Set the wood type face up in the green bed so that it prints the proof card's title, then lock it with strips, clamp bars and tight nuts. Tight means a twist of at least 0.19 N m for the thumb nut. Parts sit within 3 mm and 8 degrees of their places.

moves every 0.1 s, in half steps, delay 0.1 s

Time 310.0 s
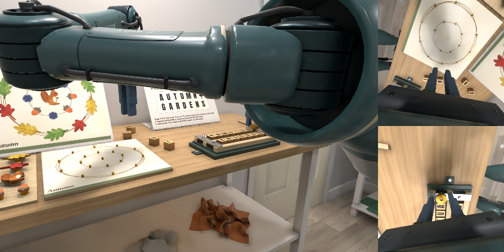C514 R552550440500600499579499439034e626492456 L463533399502600501426501567018e453497327

R500500500500470500500
R500500500500494500500
R500500500500500500466
hold
hold
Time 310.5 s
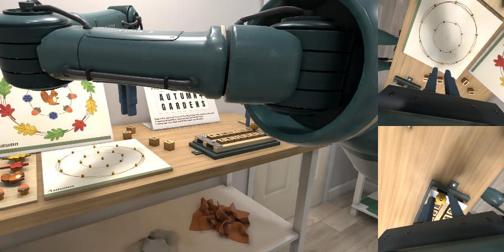C514 R552550440500600499595499468031e626493456 L463533399502600501426501567018e453497327

hold
R500500500500502500500
R500500500500538500500e502492499
R500500500500582500500
R500500500500606500500
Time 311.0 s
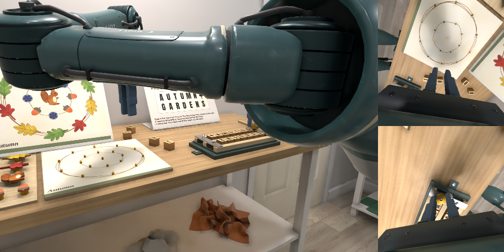C514 R552550440500600499591499458023e626492456 L463533399502600501426501567018e453497327

R498500501500614500500
R498500501500616500500e499488498
R498500501500614500500
R498500501500614500500
R499500502500614500500
